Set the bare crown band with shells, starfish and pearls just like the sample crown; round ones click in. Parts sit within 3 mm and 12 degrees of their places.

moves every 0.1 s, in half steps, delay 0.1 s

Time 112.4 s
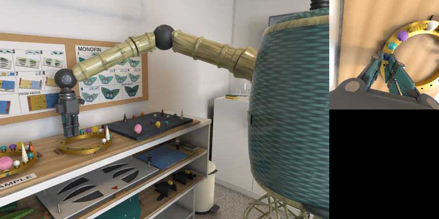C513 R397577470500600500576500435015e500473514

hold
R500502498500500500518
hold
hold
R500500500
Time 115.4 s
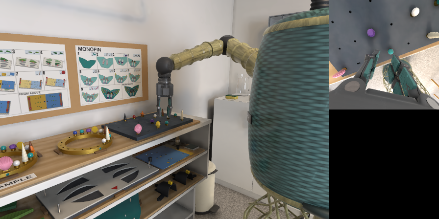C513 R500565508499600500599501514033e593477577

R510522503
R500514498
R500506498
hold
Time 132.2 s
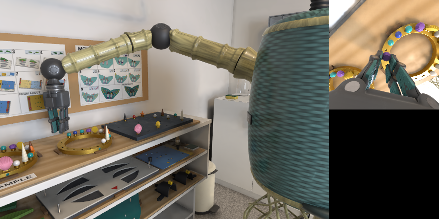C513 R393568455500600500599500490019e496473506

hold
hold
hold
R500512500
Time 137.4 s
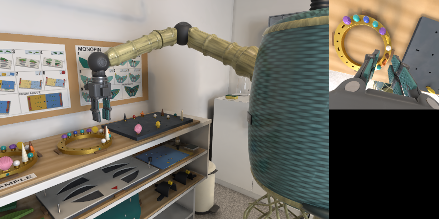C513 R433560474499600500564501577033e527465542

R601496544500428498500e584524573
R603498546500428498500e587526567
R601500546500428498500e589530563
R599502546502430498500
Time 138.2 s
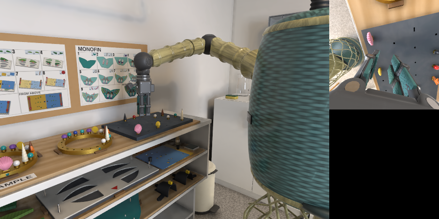C513 R479560496499600500456500590033e573480574

R572520532502446496500
R552526524502462496500
R529526512500478498500
R510520503
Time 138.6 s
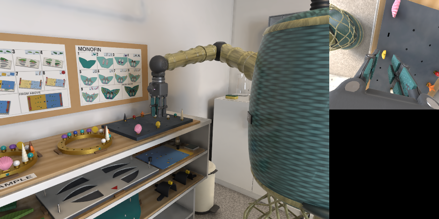C513 R493564502500600500429500570033e585486578

R502514500
R500508498
hold
hold
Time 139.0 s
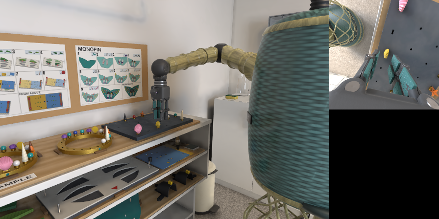C513 R494567503500600500426500568033e586488579

hold
R500512500
R500526500
R502530500
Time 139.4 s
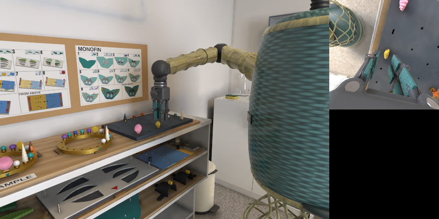C513 R494569503500600500427500568033e585488579

R502526502e498516502
R502520500
R500518500
R500512500
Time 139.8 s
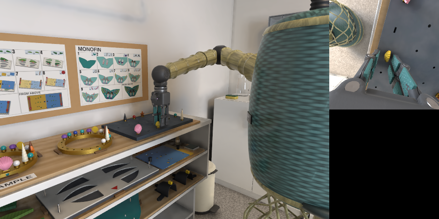C513 R494575503500600500426500568033e585491579

hold
R500500498
hold
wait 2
R500500500500500500466
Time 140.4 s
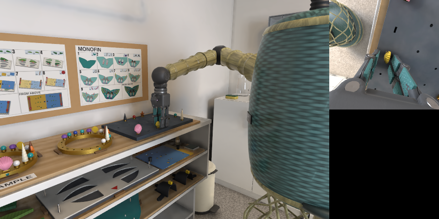C513 R494576503500600500426500568033e584491579

hold
hold
hold
hold
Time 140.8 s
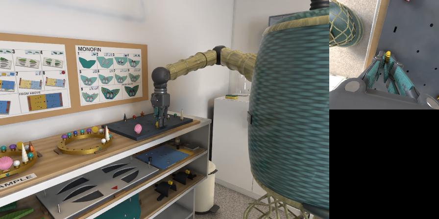C513 R494576504500600500426500568009e584491579

hold
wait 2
R500478498
R496456496500504500500
R473446484502518500500
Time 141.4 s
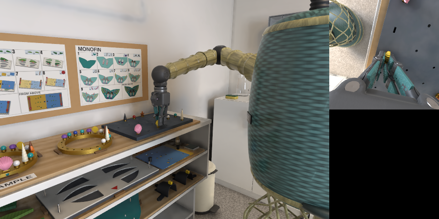C513 R494573503500600500427500568008e585491579

R444448467500534498500
R421460457500546498500
R414472453500554500500
R414482451500556502500e407460456
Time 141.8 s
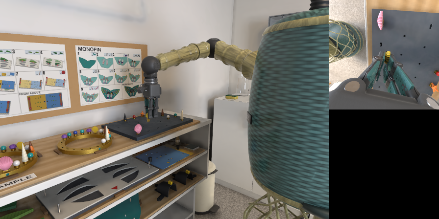C513 R481563496501600500449500586008e573481574

R412486451500556502500e408468452
R410490451500556502500
R408492450500558502500
R408494448500558502500
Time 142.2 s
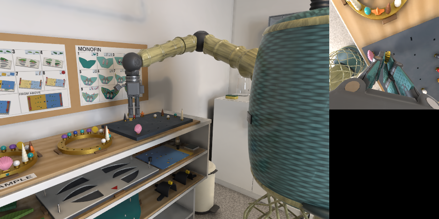C513 R459560484501600500496500600008e547471560

R410496449500556502500
R410496451500556502500
R410498453500558502500
R410500451500558502500
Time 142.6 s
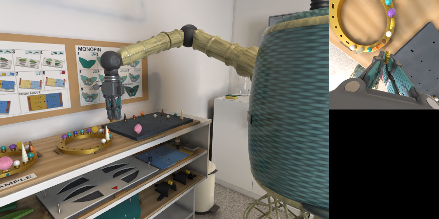C513 R441559474501600500533500594008e533467549

R410500451500558502500e429498430
R410500453500558502500e432502428
R410504453500558502500e432504424
R410506453502556502500e434506420
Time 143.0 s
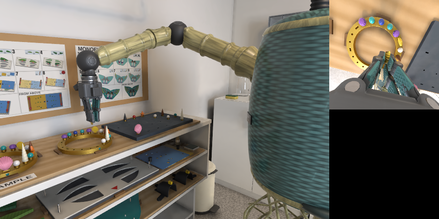C513 R421559463501600500571500571008e517466532

R410508453502556502500
R413510455500554502500
R423514460500548502500
R440520469502538502500
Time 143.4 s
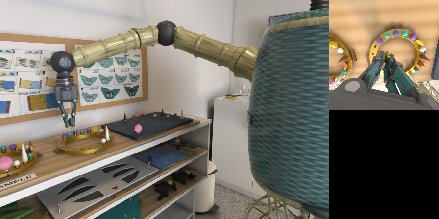C513 R402561452501600499593499536008e502468514

R458526479502528502500
R479526490500514502500
R494520500
R500512502
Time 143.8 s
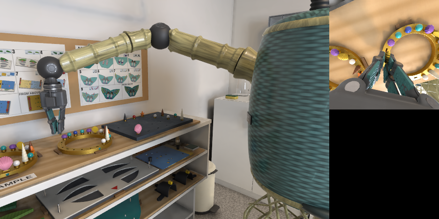C513 R394567448500600500598500520008e495473504

R500506500
R500502500
hold
hold
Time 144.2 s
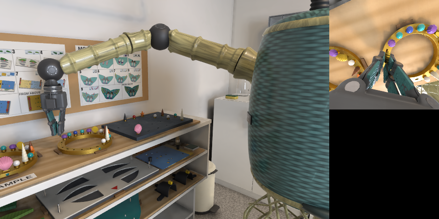C513 R394568448500600500598500520008e495474504

hold
R502516500
R502530502
R502532502
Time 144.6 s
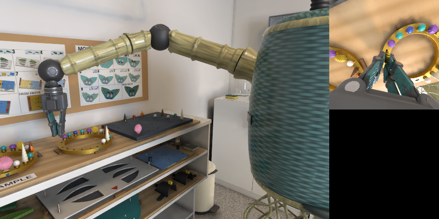C513 R394571449500600500598500520008e494475504

R500524500
R500516500
R500510500
R500506500
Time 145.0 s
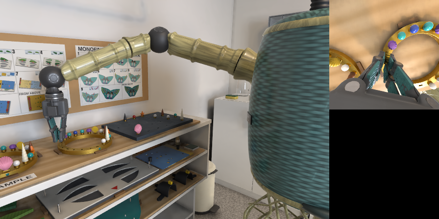C513 R394575449500600500598500520008e494477504

hold
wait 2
R500504500
R500508500
R500508500
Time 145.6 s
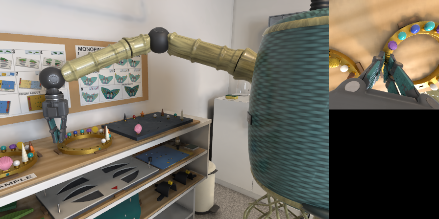C513 R394576449500600500598500520008e494477504

hold
hold
hold
R500502500500500500525
hold
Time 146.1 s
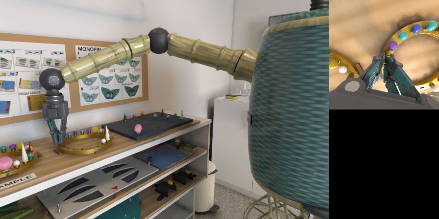C513 R394577449500600500598500520008e493478504

hold
hold
R502498498
hold
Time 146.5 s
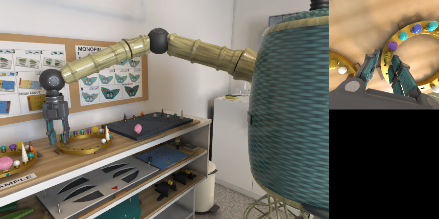C513 R394577449500600500598500520034e493478504

hold
hold
R500476500
R504454504
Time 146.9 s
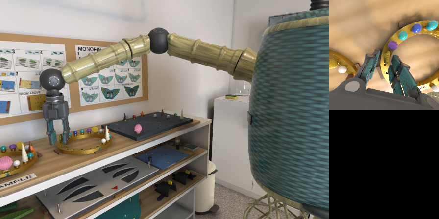C513 R394575449500600500598500520034e494477505

R524444524
R548448548
R565462569500498500500
R572478574500496500500
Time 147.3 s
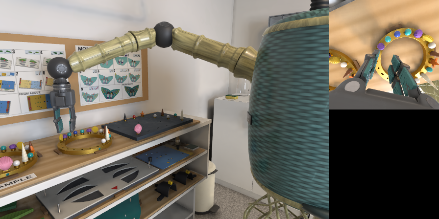C513 R403565458499600500598501521034e503468515

R574486576
R574490576500498498500
R576492580
R578494581498496498500
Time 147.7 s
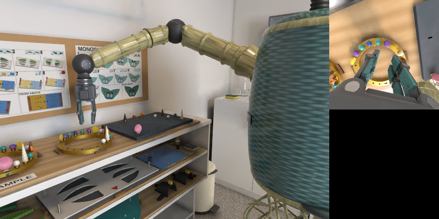C513 R419562475499600500597501522034e518463533

R578496581
R576498580500498498500
R574496578500498498500
R576498576500496498500e581510565
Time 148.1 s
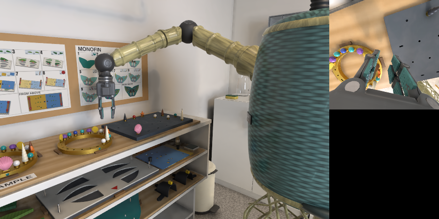C513 R434562491499600499597501525034e532462545

R576500576e583514563
R576502580502498498500e586516559
R576500578502498498500
R576500578500496498500
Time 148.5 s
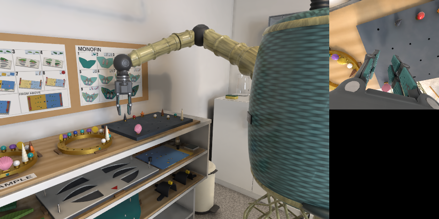C513 R451561509499600500596501527034e551465559

R574502578
R574506578500498498500
R574506578500498498500
R574506576502496498500
